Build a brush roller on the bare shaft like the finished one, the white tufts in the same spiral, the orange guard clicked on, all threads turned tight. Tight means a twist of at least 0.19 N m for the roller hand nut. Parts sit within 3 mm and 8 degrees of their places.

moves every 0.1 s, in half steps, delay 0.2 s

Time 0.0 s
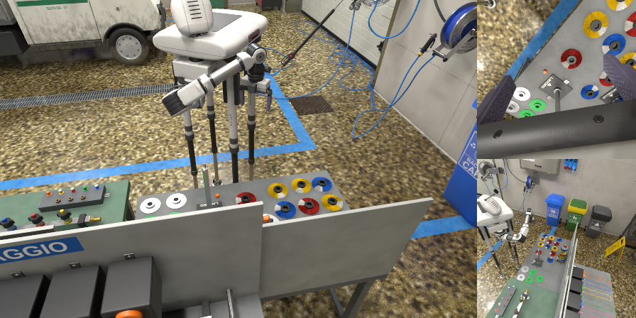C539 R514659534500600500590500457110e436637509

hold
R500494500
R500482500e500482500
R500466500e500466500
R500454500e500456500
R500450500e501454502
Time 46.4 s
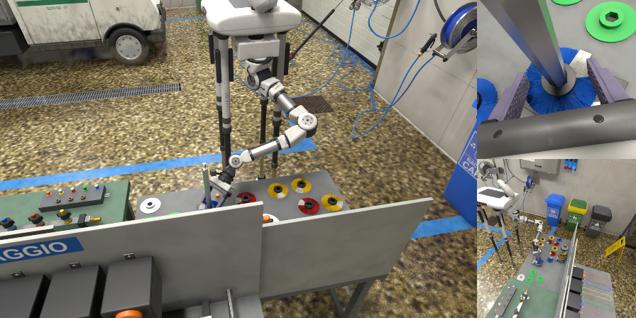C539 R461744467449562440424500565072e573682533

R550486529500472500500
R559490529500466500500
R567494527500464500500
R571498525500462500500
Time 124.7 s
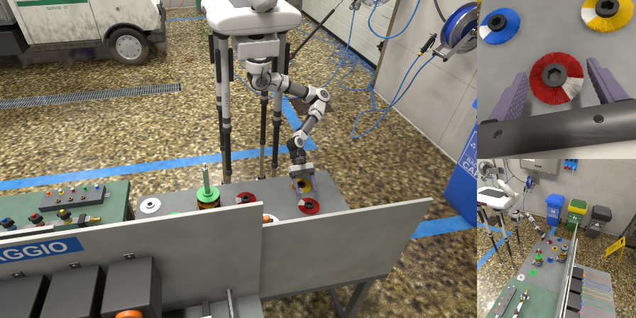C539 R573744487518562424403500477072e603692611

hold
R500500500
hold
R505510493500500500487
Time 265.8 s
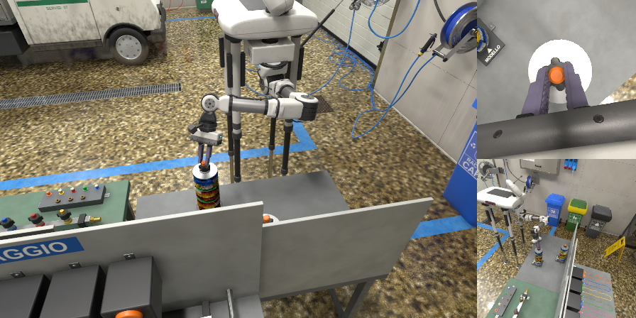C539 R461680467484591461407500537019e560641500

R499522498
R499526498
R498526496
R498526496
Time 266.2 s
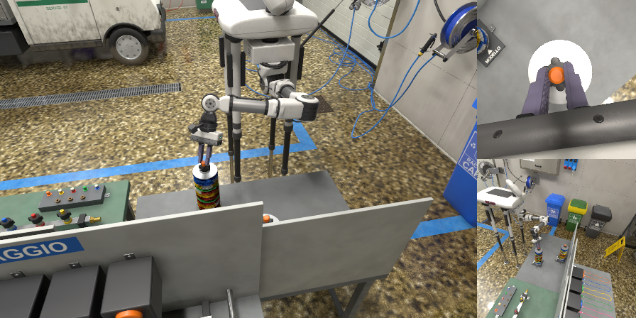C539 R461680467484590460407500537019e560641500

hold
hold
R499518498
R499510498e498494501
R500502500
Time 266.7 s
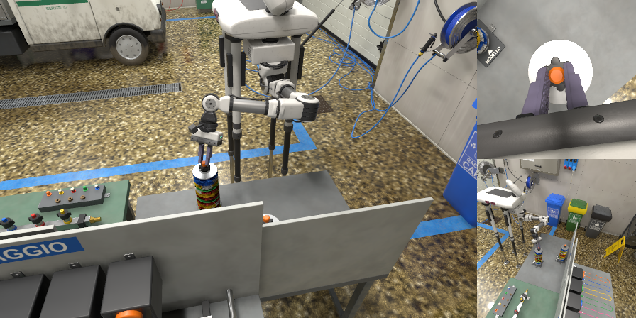C539 R461680467484590459407500537019e560641500

R500498500
R498496501
hold
hold
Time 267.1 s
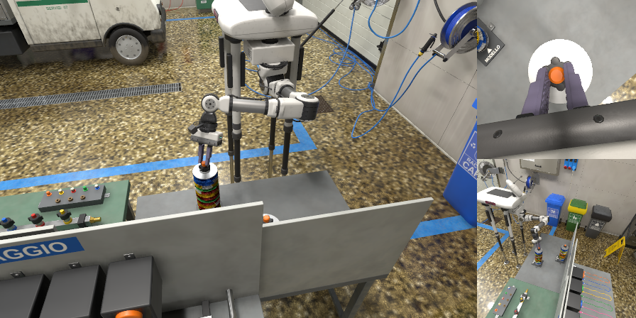C539 R461680467484591461407500537019e560640500

R500500500
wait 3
R500500500500500500540
R500500500500500500540
R500500500500500500540
R500500500500500500540
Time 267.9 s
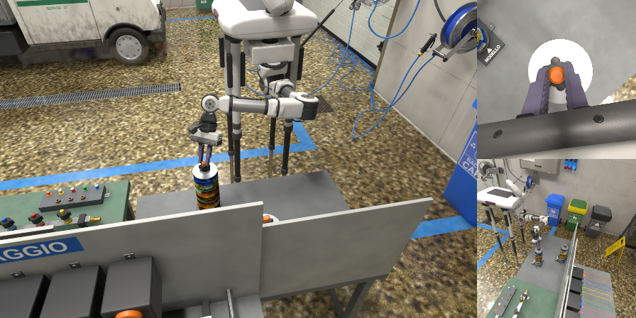C539 R461680467484591461407500537019e560640500

hold
hold
hold
hold
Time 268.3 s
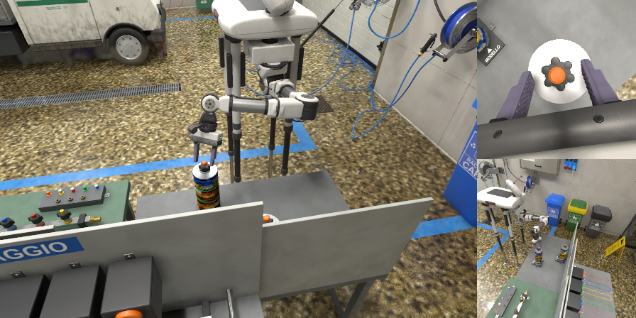C539 R461680467484591461407500537059e560640500

R500494500
R498476501
R497454504
R498436510
R496430522
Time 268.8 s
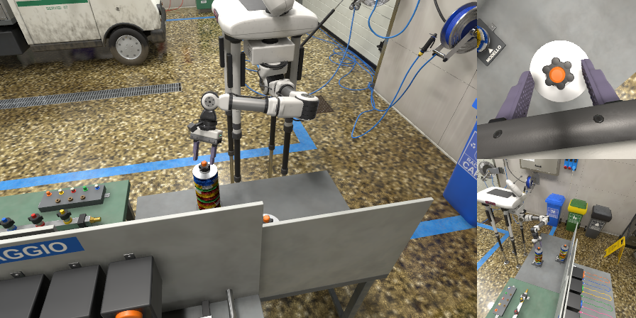C539 R461677467484591461407500537060e560639500

R491430540e487454509
R488440555
R486458565
R487478563
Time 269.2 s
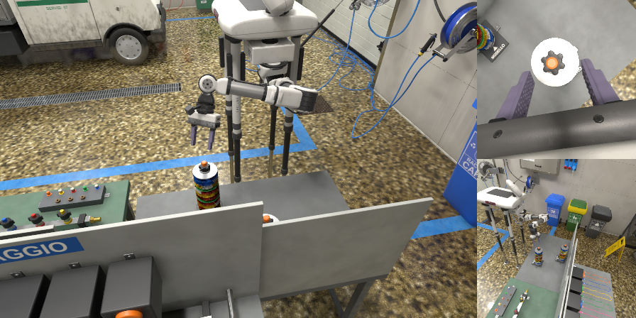C539 R460662474484591461407500537060e558632502

R490490547
R494496532
hold
hold
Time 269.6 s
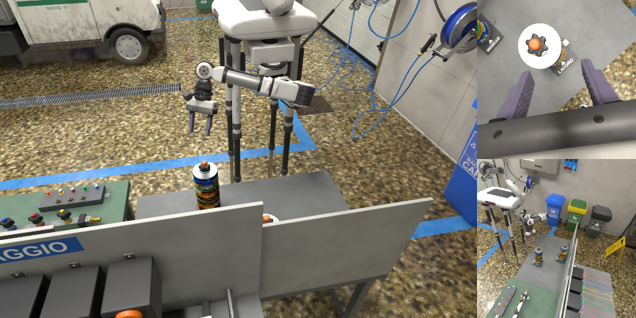C539 R457657486484590460407500537060e555627502

hold
hold
hold
hold
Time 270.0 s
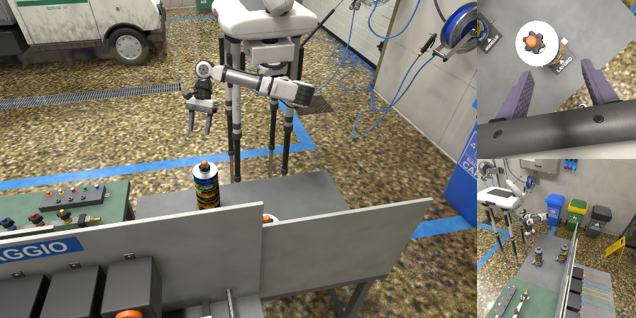C539 R457657487484591461407500537060e554627502

hold
hold
hold
hold
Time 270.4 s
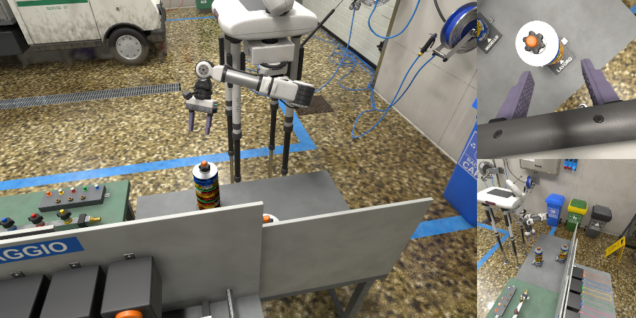C539 R457657487484591461407500537060e554627502

hold
hold
hold
hold
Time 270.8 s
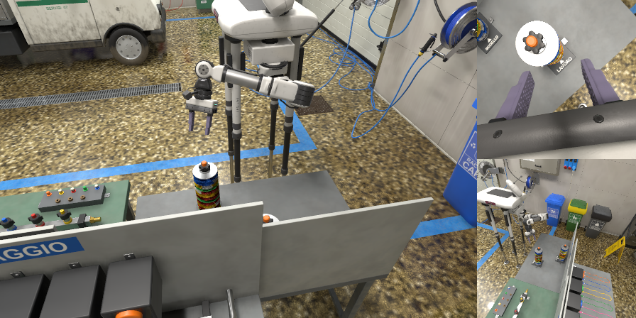C539 R457657487484591461407500537060e554627502

done
